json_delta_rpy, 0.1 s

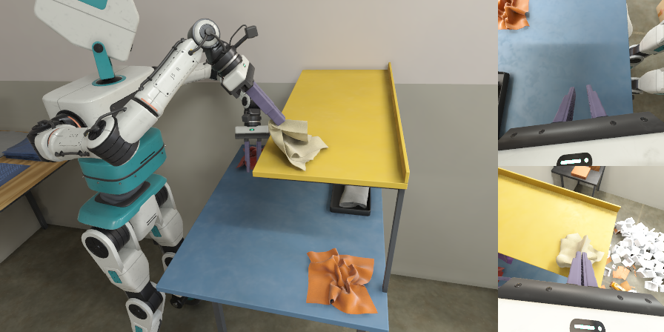R 626 -53 481, 57 19 -80, 31 -95 -1, 2. L 411 249 115, 11 -42 -90, -96 -27 1, 28. Base. Camera 887 -815 841, -36 77 -52, 92 37 -9

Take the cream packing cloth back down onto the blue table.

{"right": {"position": {"x": -12.8, "y": 2.1, "z": 5.8}, "rotation": {"roll": 0.3, "pitch": -1.2, "yaw": 0.0}, "grip": 0.00}}
